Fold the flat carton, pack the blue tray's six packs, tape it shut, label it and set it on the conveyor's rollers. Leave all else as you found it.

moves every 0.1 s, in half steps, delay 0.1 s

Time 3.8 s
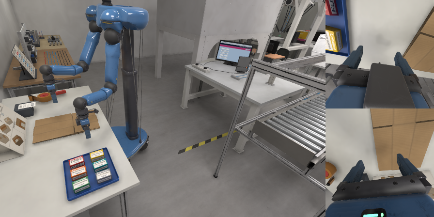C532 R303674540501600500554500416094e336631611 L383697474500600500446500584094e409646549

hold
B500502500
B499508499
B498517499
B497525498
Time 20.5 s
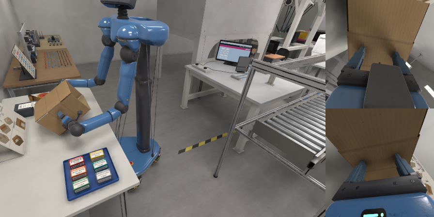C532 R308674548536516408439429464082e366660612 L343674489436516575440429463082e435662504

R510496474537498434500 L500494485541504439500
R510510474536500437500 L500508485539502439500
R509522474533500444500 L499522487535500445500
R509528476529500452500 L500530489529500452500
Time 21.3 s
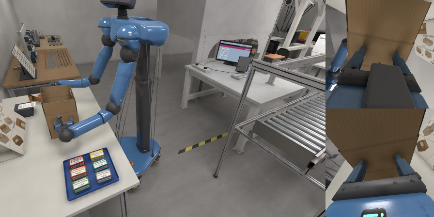C532 R309681541549520415414499449082e358656607 L345681482450521584414498449082e426656493

R503508497 L500508500
R499502503503498501500 L503502497499498498500
R491502515508500503500 L509500485494498496500
R484498524509500505500 L514500477491500495500
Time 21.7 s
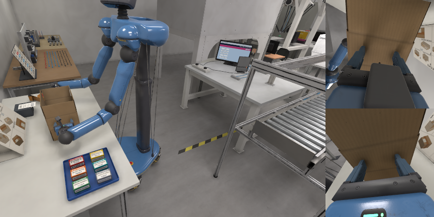C532 R309683541550522416414500449082e357656607 L345682481450522584414500449082e426656492

R488498518506500504500 L512500482494500496500
hold
hold
hold
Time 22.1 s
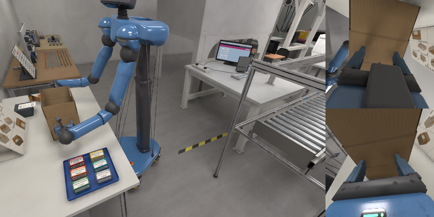C532 R307682544549526417414500449082e356655608 L347683478450526583414500449082e426656491

R500496500 L500494500
R501484502e500486500 L500484500e500484500
R503468501e500468500 L500468500e500466500
R502456499e500458500 L500454500e500458500
R502448499e500460500 L501446502e501460502
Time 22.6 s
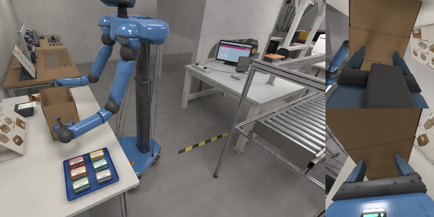C532 R307676544549526417414500449082e356650608 L347676478450526583414500448082e426650491

R500452500e500460500 L501452502e501460502
R501458502e500460500 L500458500e500460500
R500460500e500460500 L500460500e500460500
R500460500e500460500 L500460500e500460500
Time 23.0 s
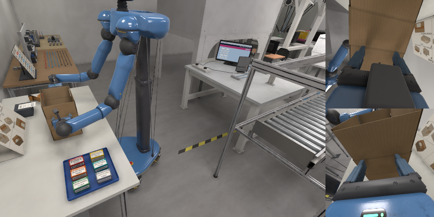C532 R308667544549526417414500449082e357641608 L347667478450526583414500449082e426641491

R500460500e500460500 L500462500e500460500
R500464500e498460501 L500466500e499460498
R500476500e497462499 L500476500e499462498
hold
